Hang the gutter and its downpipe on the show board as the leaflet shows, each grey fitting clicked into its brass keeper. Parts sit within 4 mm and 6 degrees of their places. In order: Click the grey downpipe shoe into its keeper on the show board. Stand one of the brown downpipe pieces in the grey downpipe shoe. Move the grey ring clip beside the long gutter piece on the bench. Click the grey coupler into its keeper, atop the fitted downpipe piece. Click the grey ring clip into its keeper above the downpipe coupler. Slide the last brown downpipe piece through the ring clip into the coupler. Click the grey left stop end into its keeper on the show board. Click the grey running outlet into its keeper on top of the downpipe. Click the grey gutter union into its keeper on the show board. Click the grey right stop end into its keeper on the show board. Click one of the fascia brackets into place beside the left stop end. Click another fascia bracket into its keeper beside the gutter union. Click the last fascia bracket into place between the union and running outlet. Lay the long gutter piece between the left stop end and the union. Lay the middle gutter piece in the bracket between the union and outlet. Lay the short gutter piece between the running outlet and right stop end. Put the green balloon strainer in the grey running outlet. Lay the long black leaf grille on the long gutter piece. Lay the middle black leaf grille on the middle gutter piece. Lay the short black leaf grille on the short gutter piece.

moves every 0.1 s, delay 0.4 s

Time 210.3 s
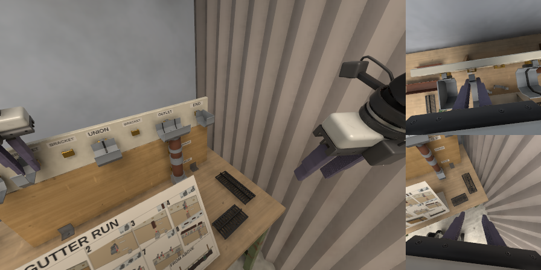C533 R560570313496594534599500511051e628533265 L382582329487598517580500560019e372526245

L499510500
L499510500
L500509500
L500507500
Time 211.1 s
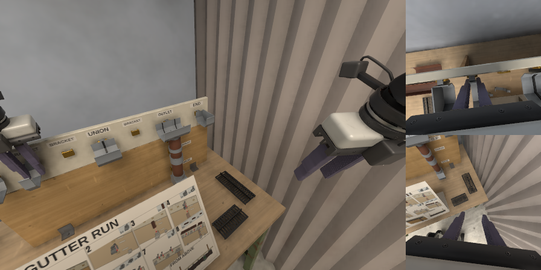C533 R560570313496594534599500511051e628533265 L381589331488598516579500561019e372528247

hold
hold
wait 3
L503498496
L508495490
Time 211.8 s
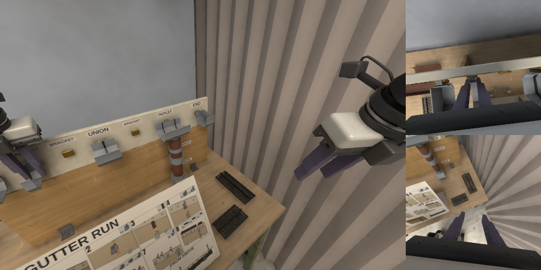C533 R560570313496594534599500511051e628533265 L381590331488598516579500561019e372528247

L512494492
L516497503
L515502509
L508505506
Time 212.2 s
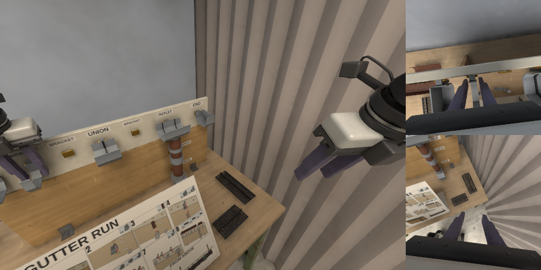C533 R560570313496594534599500511051e628533265 L381590330488598516579500561032e372528246

L502508501
L499511500
L499515499
L499520499
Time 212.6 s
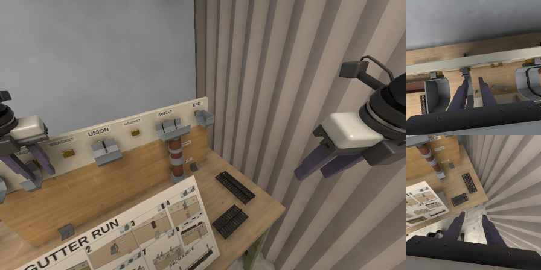C533 R560570313496594534599500511051e628533266 L387588329488598516579500561032e373528248

L499522499
hold
hold
L501498497499500499500
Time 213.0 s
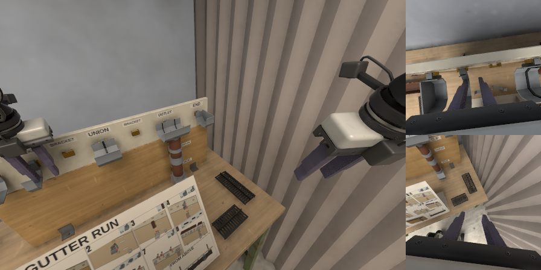C533 R560570314496594534599500511051e628533266 L387590331488598517579500561032e372529249

L505474495500499499510e501488496
L512457493502497499500e502483496
L519458487501494498500e503484498
L529480485500488496500
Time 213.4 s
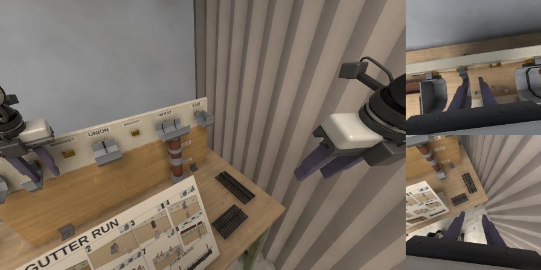C533 R560570314496594535599500511051e628533266 L387591331486598517579501561033e372529249

L538501485500482495500
L545518485499478495500
L548529486499475494500
L547538490499474493500
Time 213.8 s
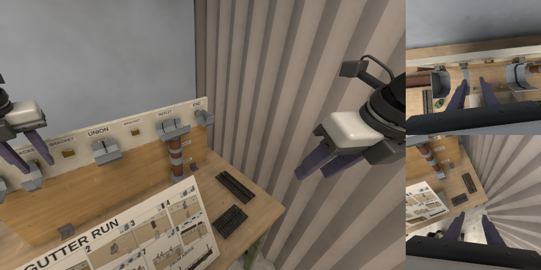C533 R560569314496594534599500511051e628533266 L392576327487598516576500565043e374523248

L543543494499473493500e511506520
L539548498498474494500e513508523
L534550503498475495500e515512525
L527553509499476496500
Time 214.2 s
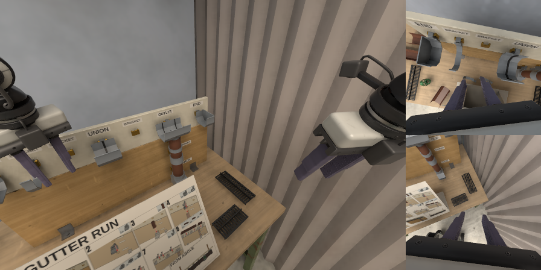C533 R560569313496594534599500511051e628533266 L412582320489599512552495585043e376523251

L522555513499478496500
L518556516499480496500
L514555518499481497500
L512550518499483497500
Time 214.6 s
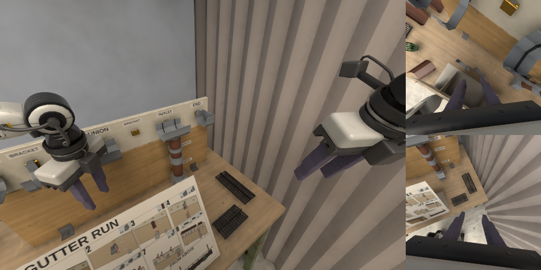C533 R560569313496594534599500511051e628533266 L429603319494600506514495599043e382526261

L510545516499485498500
L508536513500487499500
L506528511500490499500
L504518508500494499500
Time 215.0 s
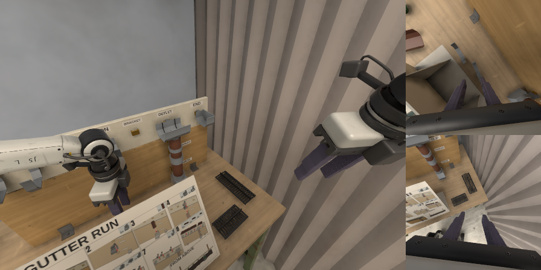C533 R560569313496594534599500511051e628533265 L437627326497600502482498598043e390538272

L502510504500497499500
L501504502
L500502501501499500500
hold
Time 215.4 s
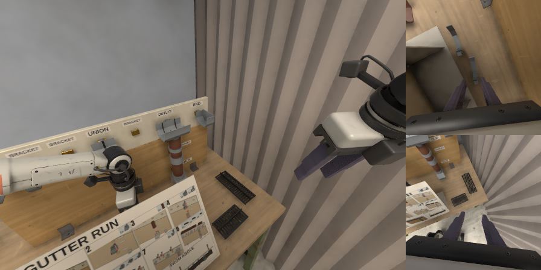C533 R560569313496594534599500511051e628533265 L441644332499600499463500593043e398548278

hold
hold
hold
L498509501e503502502
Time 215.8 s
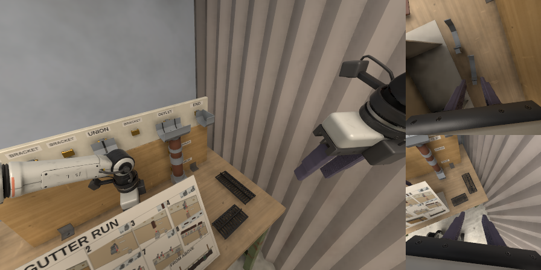C533 R560569313496594534599500511051e628533265 L442647333500600500460501592043e399550279

L497520501500501500500
L498526501
L499528500
L500525500
L500521500
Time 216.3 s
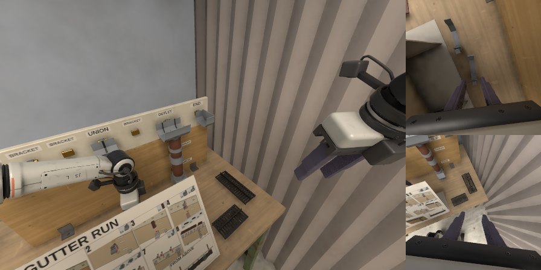C533 R560569313496594534599500511051e628533266 L442648333500600500460500592043e400550279

L500514500
L500508500500500500460
L500503500500500500460
L500501500500500500460
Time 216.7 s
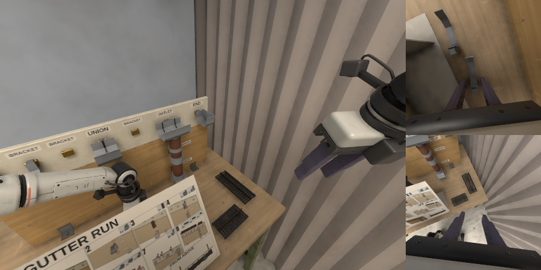C533 R560569313496594534599500511051e628533265 L441660333500600499461501592043e402556280

L500501500501500500472
hold
L500501500500500500500
hold
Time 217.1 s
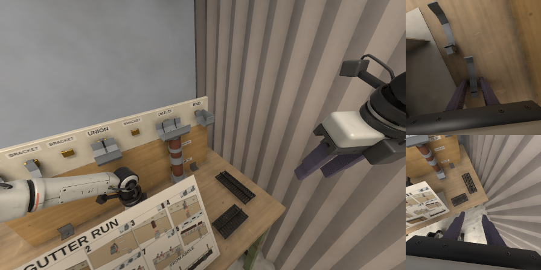C533 R560569313496594534599500511051e628533265 L441664333500600499461501592028e404559280

hold
hold
L500487500
L500472499500499500500
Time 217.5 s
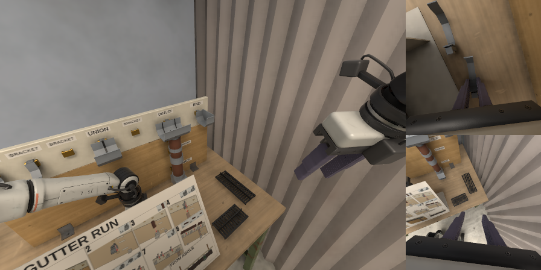C533 R560569313496594534599500511051e628533266 L441664333500600500461500592019e404559280

L499457497500495500500
L498448493499490500500
L497443490499484500500e482465491
L496443486499479500500
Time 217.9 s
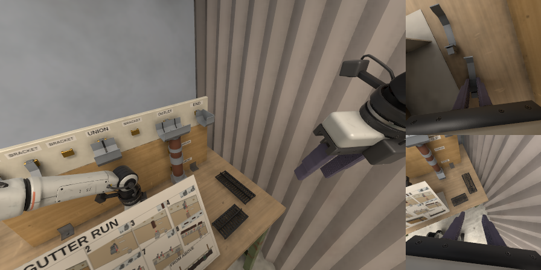C533 R560569313496594534599500511051e628533265 L441660333500600500461500592019e403557280

L496443483499476500500
L495443483499475500500
L494443484499474500500
L492443486499472500500
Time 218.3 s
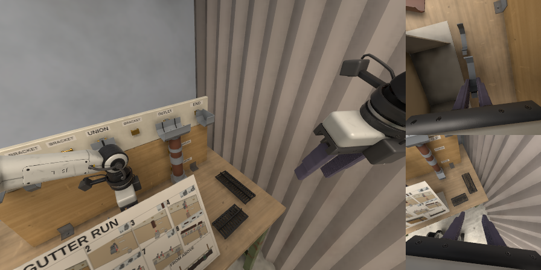C533 R560569313496594534599500511051e628533265 L440637330500600501444499583019e396544277

L488444489499470500500e489474483
L482445494499468500500e491474483
L476447500499465500500
L471450505499463500500
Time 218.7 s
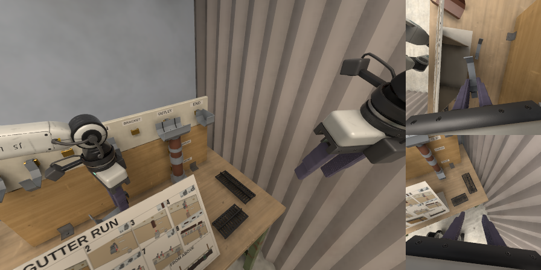C533 R560569313496594534599500511051e628533266 L438612323500600501417500556019e388532269

L466455511500462500500
L462461516500462501500
L461471520499466501500
L463482523500471501500
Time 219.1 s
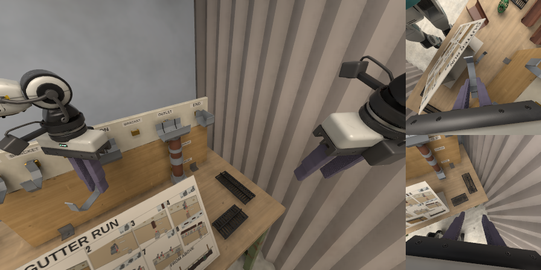C533 R560570313496594534599500511051e628533265 L429589321500600500400500508019e383522262

L467500524501479501500
L473514524501487501500
L480522522500494501500
L487522517
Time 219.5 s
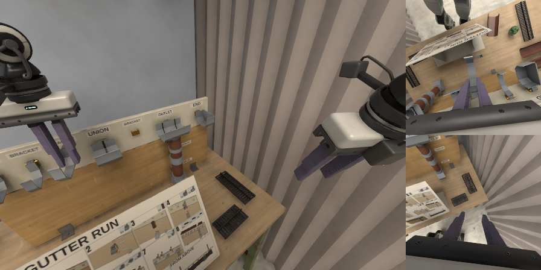C533 R560570313496594534599500511051e628533265 L412573328501600499411500455019e384517259

L492515511
L496508506501500500500
L498504503
L499502501
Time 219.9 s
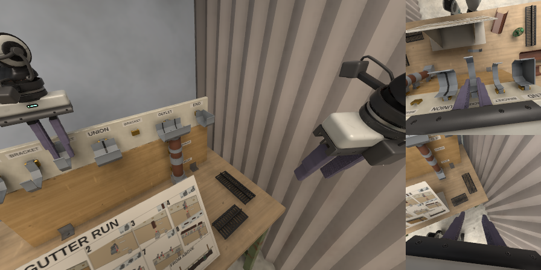C533 R560570313496594534599500511051e628533265 L401579338500600499420500440019e387519264

hold
hold
L500500500
hold
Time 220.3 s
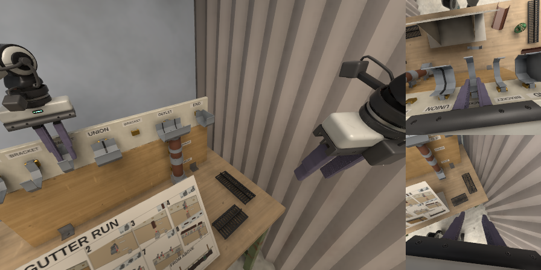C533 R560570313496594534599500511051e628533265 L400583340500600500420500440019e388521266

hold
L498501504
L495503508
L495504507
L497505505
L499507502
L500508500
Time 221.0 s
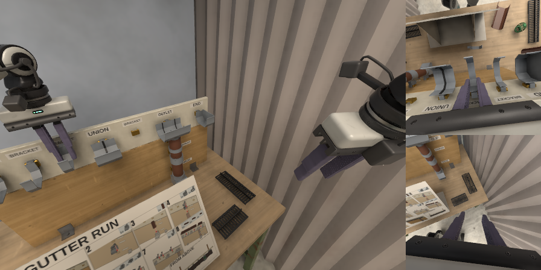C533 R560570313496594534599500511051e628533265 L399583340500600500420500440019e388522267

L499509500
L500510500e500500501
L500509500
L500506500
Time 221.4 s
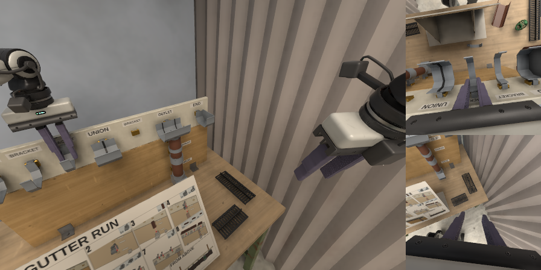C533 R560570313496594534599500511051e628533265 L398585343500600500420500440019e389523269

L500504500
hold
hold
L500500500
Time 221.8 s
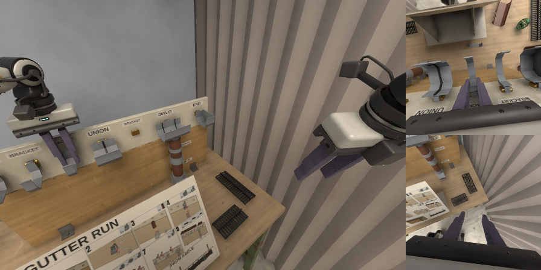C533 R560570313496594534599500511051e628533265 L398589343500600500420500440019e389524269

hold
hold
hold
L500500500500500500513
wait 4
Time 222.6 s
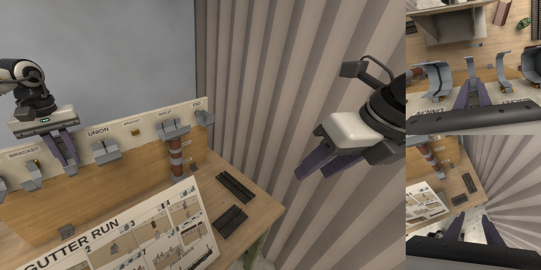C533 R560569313496594534599500511051e628533265 L398590343500600500420500440019e389524268

hold
hold
L505499493
L511496484
L503496482
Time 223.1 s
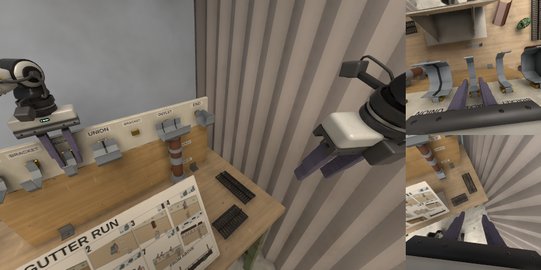C533 R560569313496594534599500511051e628533265 L398590343500600500420500440032e389524268

L490499484
L488503491
L495506497
L500510499
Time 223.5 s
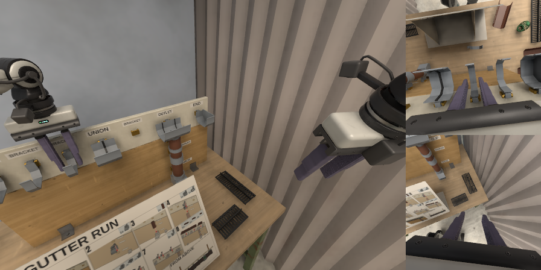C533 R560569313496594534599500511051e628533265 L400589340500600500420500440032e387523266

L500512500
L499516500
L499520500
L500521499
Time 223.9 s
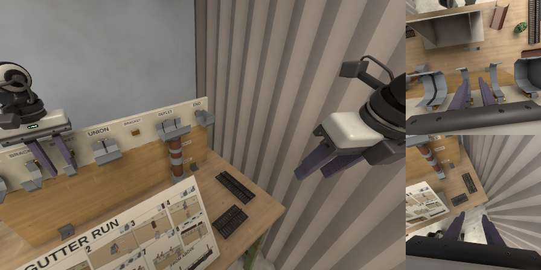C533 R560569313496594534599500511051e628533265 L397590335500600500420500440032e383523262

hold
L499521499
hold
L500520499
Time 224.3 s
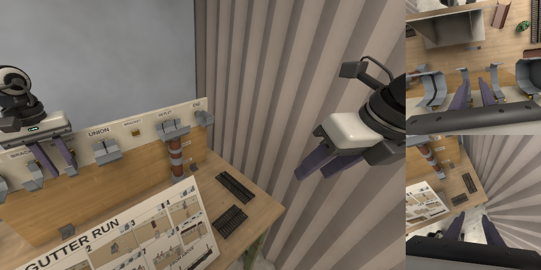C533 R560570314496594535599500511051e628533266 L397591336501600502420502440032e382525262

L499502499498500501500
L499477499499500500510
L501453497501500500500
L505440493
L511447483500503500500e502476490
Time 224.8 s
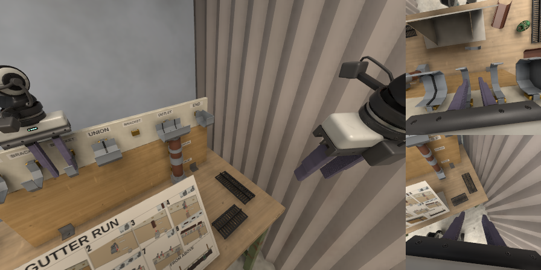C533 R560570314496594535599500511051e628533266 L397591336502600502420503440032e381525262

L518458473500505500500
L525475462501507499500
L532490454501509498500
L534505452501512498500
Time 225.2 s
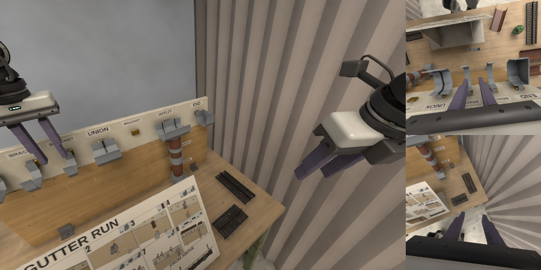C533 R560569314496594534599500511051e628533266 L397574334502600503420503440038e382519259

L533516453501515497500
L527530459503521496500
L520543467504528495500
L510553480506532495500e484529474
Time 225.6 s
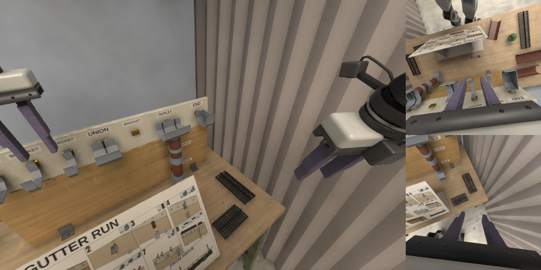C533 R560570313496594534599500511051e628533265 L406562321503600504415505447042e378514249

L500559493507534495500e487528475
L494560502508534496500
L490559507510532497500
L488558509511531497500
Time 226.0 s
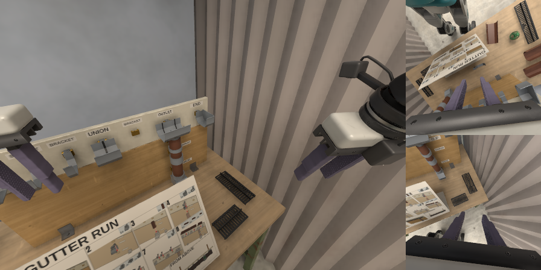C533 R560570313496594534599500511051e628533265 L420574301509599508403511478042e369523237

L487558509512531498500
L487557510512531499500
L488555509512530499500
L491551509512525499500
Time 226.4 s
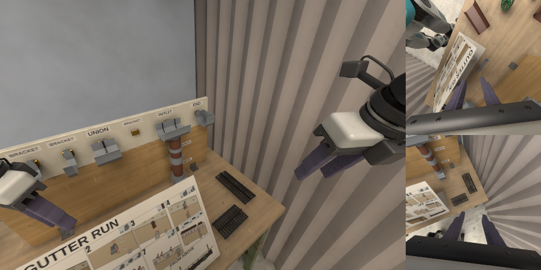C533 R560569313496594534599500511051e628533265 L419600300520597513406516530042e365535228

L495546508510519500500e501507511
L500538508507512500500e503504516
L504531507504507501500
L505522505502503501500
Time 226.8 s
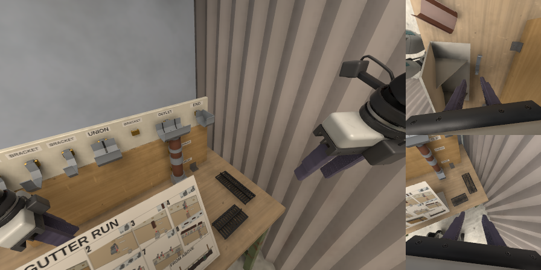C533 R560569313496594534599500511051e628533265 L413625304530594518431509571042e364542226

L504513503
L502506501
hold
L500500501
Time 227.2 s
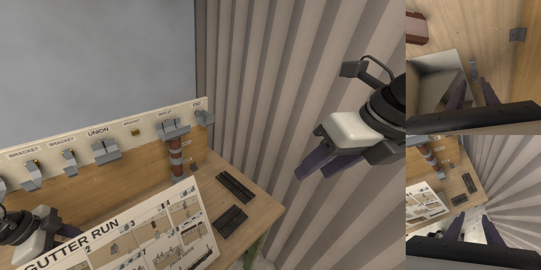C533 R560569313496594534599500511051e628533265 L413643307535592521447501585042e366545232

hold
L500500500
hold
L500501500
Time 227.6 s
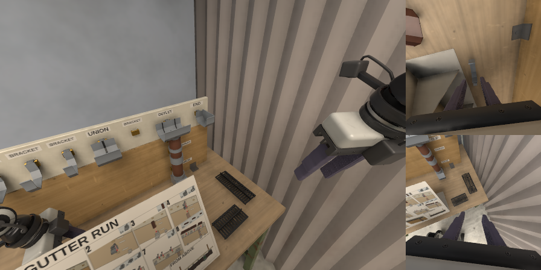C533 R560569313496594534599500511051e628533265 L414646308534592521448500585042e366546235

L503508503500501499500
L506517506
L508524507
L509526507
L509525506
L508521505
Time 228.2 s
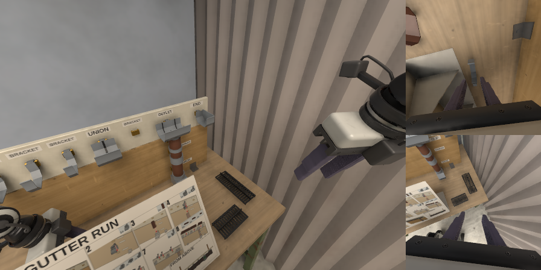C533 R560569313496594534599500511051e628533266 L415649309535591521448500586042e367546236

L506515503
L504509502501500500460
L502504501500500500460
L500501501500500500460
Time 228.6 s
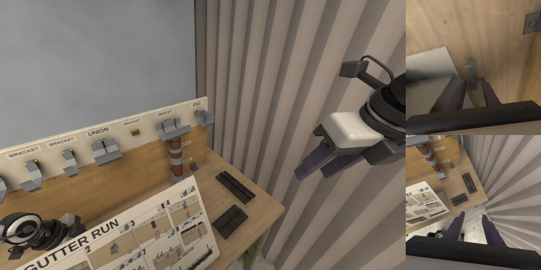C533 R560569313496594534599500511051e628533265 L419660312535591521448501586042e370551244

hold
L500500500500500500473
hold
hold
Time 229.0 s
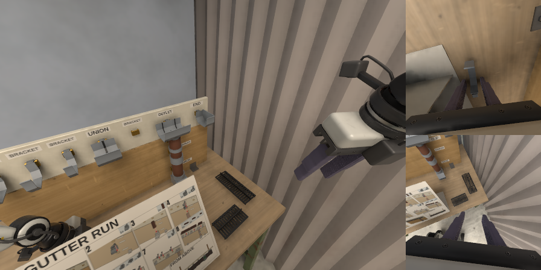C533 R560569313496594534599500511051e628533265 L420663313535591521448501586038e372553247

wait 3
L500487500
L500472500
L500458500e492478487
L501448500500499500500e492478484
L504444502498496501500e493480485
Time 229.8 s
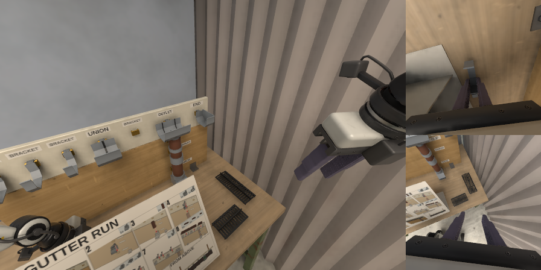C533 R560569313496594534599500511051e628533265 L420663313535591521448500586019e372553247

L509444504497492501500e497482491
L516447508496485502500e502481503
L522450512495478503500
L527455516494472504500
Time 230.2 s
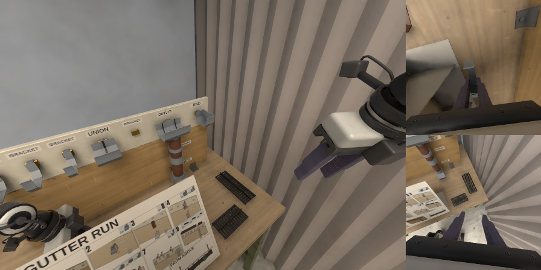C533 R560570313496594534599500511051e628533265 L420646313535591522448500585019e368546241

L530458521495467504500
L529460526496464504500
L526460530498464503500e534468541
L521461535500464502500e538469538
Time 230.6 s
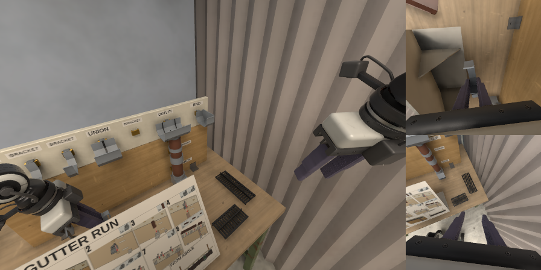C533 R560569313496594534599500511051e628533266 L427622316527593523430502572019e369537241

L516462540502465502500e540473534
L511464544504468502500
L506465546505470502500
L503467546506471501500
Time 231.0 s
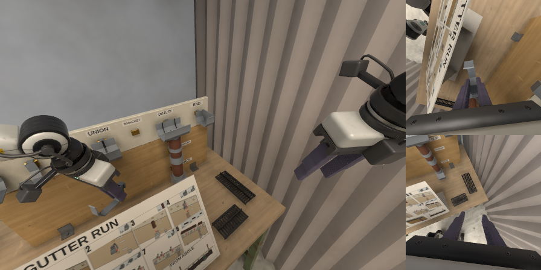C533 R560569313497594534599500511051e628533266 L438606326510596526406501534019e380524259

L502470545506474501500
L500477542506478502500
L497486537506482502500
L493499530505488501500
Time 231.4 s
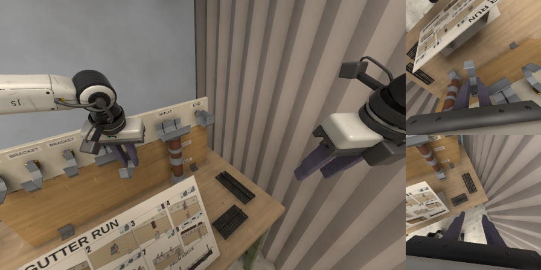C533 R560570313496594534599500511051e628533265 L444590344492595530401497483019e398515273

L491509523503493500500
L492511515502497500500
L495507508
L498503503
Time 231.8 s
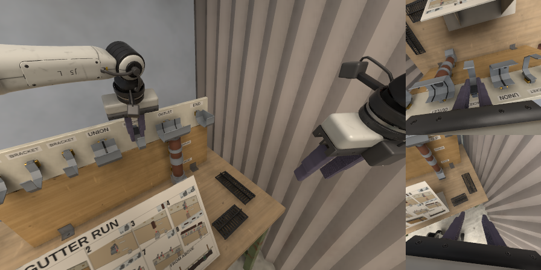C533 R560570313497594534599500511051e628533265 L444578364477592531416498445019e416513282

L499502501
hold
hold
hold
